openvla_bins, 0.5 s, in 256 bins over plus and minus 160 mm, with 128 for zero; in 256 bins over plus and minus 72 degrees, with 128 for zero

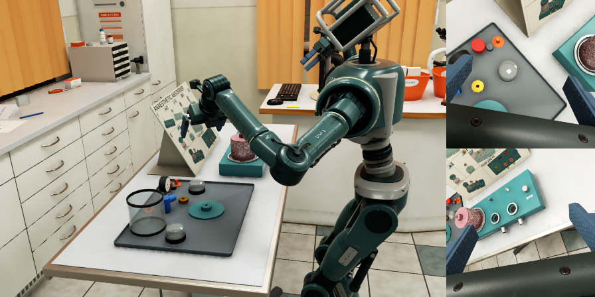R 345 -350 1804, -71 67 21, 32 5 94, 110. L -68 -57 1356, -24 53 81, 90 -19 38, 110. Base. Camera 659, -4 -93 -35

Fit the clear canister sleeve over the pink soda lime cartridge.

128 128 128 128 128 128 255 94 173 86 128 93 117 255 128 128 128
